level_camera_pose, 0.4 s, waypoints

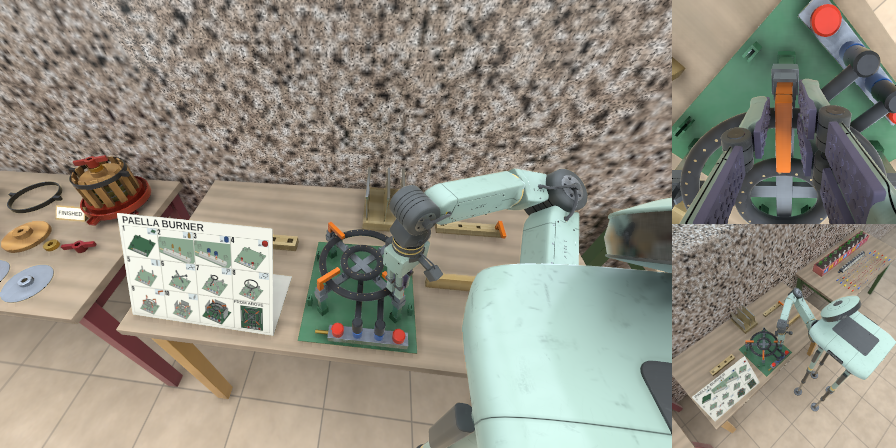R 134 620 394, 2 100 0, -79 1 -62, 21. Base. Camera 785, -2 72 70, 100 3 0
R533655348502600500421501438021 B500500500

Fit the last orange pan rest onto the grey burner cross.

R539649353502600500418501443030
